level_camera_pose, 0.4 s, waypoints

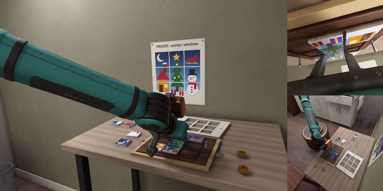R 97 290 655, 37 65 67, -88 0 48, 47. Camera 326, -1 20 98, 100 6 0
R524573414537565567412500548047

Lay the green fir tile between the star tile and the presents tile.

R524573414537565567412500548062
